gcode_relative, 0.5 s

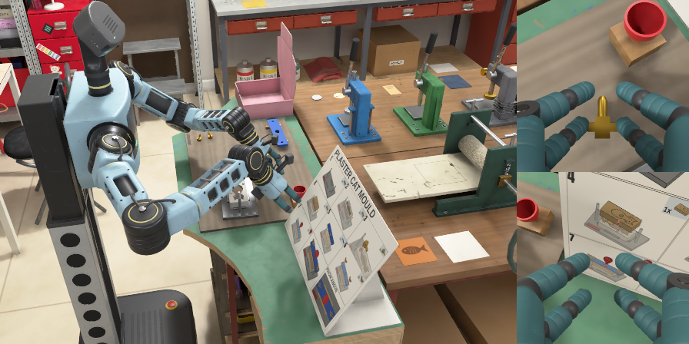R 518 -277 1008, 54 20 -82, 34 -94 0, 21, tips 19 -18 131, 19 18 131, -19 18 131, -19 -19 131. L 536 -23 915, 49 -29 -82, -51 -86 0, 17, tips 19 19 130, 19 -14 129, -19 -20 131, -19 20 131. Base. Camera 237 -1409 1903, 14 81 -57, 98 -19 -2

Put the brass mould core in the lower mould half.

T1 G91 G1 X0.0 Y0.0 Z0.0 A0.0 B0.0 C0.0 S20.8
T2 G91 G1 X0.2 Y-0.3 Z1.4 A0.0 B0.0 C0.0 S0.0
T2 M100 (thumb) 0.0 -8.7 -3.0
T2 M100 (index) 0.0 12.4 -4.9
T2 M100 (middle) 0.0 15.0 -6.7
T2 M100 (ring) 0.0 -14.5 -6.8
